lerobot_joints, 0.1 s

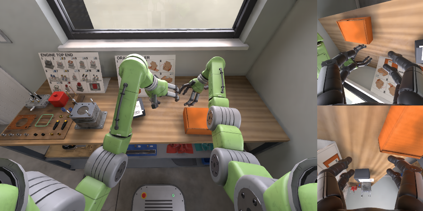R joints 9 37 38 27 88 -146 -136, 626 -170 979, -12 49 -87, -97 -23 0, 84, tips 18 -50 147, 18 50 147, -18 50 147, -18 -49 147. L joints -20 -18 97 56 70 -133 -17, 500 -45 1129, 29 -47 -84, 18 88 -43, 76, tips 18 49 147, 18 -43 147, -18 -44 147, -18 42 147. Torso joints 727. Base. Head 0 52. Camera 110 -2 1567, 61 0 -79, 0 -100 0
{"right_j1.pos": 9.3, "right_j2.pos": 37.0, "right_j3.pos": 38.0, "right_j4.pos": 27.1, "right_j5.pos": 88.0, "right_j6.pos": -145.5, "right_j7.pos": -135.9, "right_grip.pos": 67, "right_thumb_x.pos": 18.0, "right_thumb_y.pos": -50.1, "right_thumb_z.pos": 146.7, "right_index_x.pos": 18.4, "right_index_y.pos": 50.0, "right_index_z.pos": 146.9, "right_middle_x.pos": -18.4, "right_middle_y.pos": 50.4, "right_middle_z.pos": 146.9, "right_ring_x.pos": -18.4, "right_ring_y.pos": -49.4, "right_ring_z.pos": 146.9, "left_j1.pos": -19.9, "left_j2.pos": -18.1, "left_j3.pos": 96.5, "left_j4.pos": 55.6, "left_j5.pos": 69.9, "left_j6.pos": -133.5, "left_j7.pos": -16.6, "left_grip.pos": 60, "left_thumb_x.pos": 18.3, "left_thumb_y.pos": 49.5, "left_thumb_z.pos": 146.9, "left_index_x.pos": 18.4, "left_index_y.pos": -42.6, "left_index_z.pos": 146.8, "left_middle_x.pos": -18.4, "left_middle_y.pos": -44.2, "left_middle_z.pos": 147.1, "left_ring_x.pos": -18.4, "left_ring_y.pos": 42.2, "left_ring_z.pos": 146.9, "t1.pos": 727.0, "forward.pos": 0.0, "left.pos": 0.0, "turn_left.pos": 0.0, "pan.pos": -0.1, "tilt.pos": 51.9}

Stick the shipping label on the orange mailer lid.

{"right_j1.pos": 9.3, "right_j2.pos": 36.8, "right_j3.pos": 38.2, "right_j4.pos": 27.2, "right_j5.pos": 88.0, "right_j6.pos": -145.6, "right_j7.pos": -135.9, "right_grip.pos": 67, "right_thumb_x.pos": 18.0, "right_thumb_y.pos": -50.1, "right_thumb_z.pos": 146.6, "right_index_x.pos": 18.4, "right_index_y.pos": 50.3, "right_index_z.pos": 146.9, "right_middle_x.pos": -18.4, "right_middle_y.pos": 50.3, "right_middle_z.pos": 147.0, "right_ring_x.pos": -18.4, "right_ring_y.pos": -49.7, "right_ring_z.pos": 146.9, "left_j1.pos": -18.3, "left_j2.pos": -30.6, "left_j3.pos": 95.4, "left_j4.pos": 71.9, "left_j5.pos": 60.6, "left_j6.pos": -121.4, "left_j7.pos": -6.2, "left_grip.pos": 46, "left_thumb_x.pos": 18.3, "left_thumb_y.pos": 41.0, "left_thumb_z.pos": 146.9, "left_index_x.pos": 18.4, "left_index_y.pos": -30.6, "left_index_z.pos": 146.8, "left_middle_x.pos": -18.4, "left_middle_y.pos": -32.6, "left_middle_z.pos": 147.1, "left_ring_x.pos": -18.4, "left_ring_y.pos": 30.2, "left_ring_z.pos": 146.9, "t1.pos": 727.0, "forward.pos": 0.0, "left.pos": 0.1, "turn_left.pos": 0.0, "pan.pos": -0.1, "tilt.pos": 51.9}
